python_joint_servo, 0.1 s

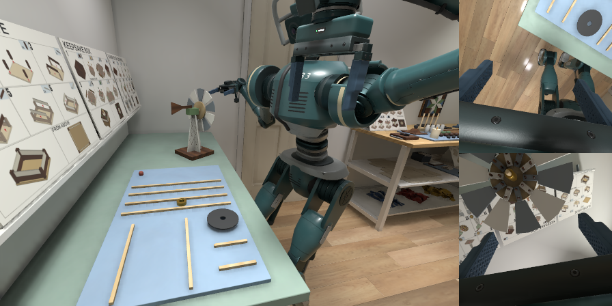R joints -41 29 106 102 127 -101 -47, 119 -554 1117, 91 34 -23, -34 94 4, 110. L joints 142 67 -107 115 -58 109 -129, 332 301 1177, 0 -1 -100, 0 -100 1, 110. Torso joints 396. Base. Camera 665 569 1209, -46 -82 -34, -88 48 4
right.servo_j([-0.710, 0.511, 1.849, 1.781, 2.220, -1.771, -0.829])
right.gripper.move(0.110)
left.servo_j([2.470, 1.172, -1.865, 2.008, -1.018, 1.905, -2.256])
left.gripper.move(0.110)
torso.move(0.396)
base.move(0.000, 0.000, 0.000)

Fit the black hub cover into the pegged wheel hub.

right.servo_j([-0.709, 0.432, 1.754, 1.792, 2.233, -1.809, -0.772])
left.servo_j([2.470, 1.171, -1.865, 2.007, -1.017, 1.905, -2.257])
